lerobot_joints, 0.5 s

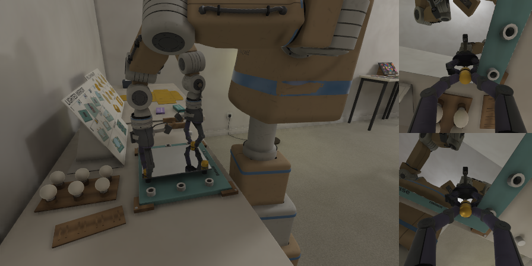R joints 98 -6 -122 114 -57 -6 -101, 251 -73 63, 0 0 -100, 59 -81 0, 18, tips 0 -17 146, 0 17 146. L joints 95 2 -123 78 -59 10 102, 412 113 63, 0 0 -100, -41 91 0, 18, tips 0 17 146, 0 -17 146. Torso joints 546. Base. Camera 309 679 425, -10 -91 -39, -99 10 1
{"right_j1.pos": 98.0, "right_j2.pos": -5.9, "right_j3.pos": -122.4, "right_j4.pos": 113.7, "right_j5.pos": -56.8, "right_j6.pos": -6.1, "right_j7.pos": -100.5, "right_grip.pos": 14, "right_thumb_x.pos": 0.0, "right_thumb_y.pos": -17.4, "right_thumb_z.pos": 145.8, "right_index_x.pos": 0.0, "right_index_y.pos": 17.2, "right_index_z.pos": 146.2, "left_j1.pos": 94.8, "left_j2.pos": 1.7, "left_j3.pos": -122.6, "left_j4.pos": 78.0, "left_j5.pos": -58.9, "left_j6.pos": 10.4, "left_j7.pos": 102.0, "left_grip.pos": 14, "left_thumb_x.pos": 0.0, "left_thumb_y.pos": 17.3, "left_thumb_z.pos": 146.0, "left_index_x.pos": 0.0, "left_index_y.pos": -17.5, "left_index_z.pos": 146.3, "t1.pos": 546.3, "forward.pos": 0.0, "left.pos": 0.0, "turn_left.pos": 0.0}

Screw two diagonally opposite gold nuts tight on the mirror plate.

{"right_j1.pos": 92.6, "right_j2.pos": -3.1, "right_j3.pos": -116.8, "right_j4.pos": 113.0, "right_j5.pos": -64.5, "right_j6.pos": -8.6, "right_j7.pos": -37.1, "right_grip.pos": 3, "right_thumb_x.pos": 0.0, "right_thumb_y.pos": -2.3, "right_thumb_z.pos": 139.9, "right_index_x.pos": 0.0, "right_index_y.pos": -3.8, "right_index_z.pos": 137.4, "left_j1.pos": 97.2, "left_j2.pos": 0.1, "left_j3.pos": -127.7, "left_j4.pos": 79.4, "left_j5.pos": -53.9, "left_j6.pos": 12.7, "left_j7.pos": 39.8, "left_grip.pos": 3, "left_thumb_x.pos": 0.0, "left_thumb_y.pos": 1.4, "left_thumb_z.pos": 139.6, "left_index_x.pos": 0.0, "left_index_y.pos": 3.4, "left_index_z.pos": 136.9, "t1.pos": 548.9, "forward.pos": 0.0, "left.pos": 0.0, "turn_left.pos": 0.0}
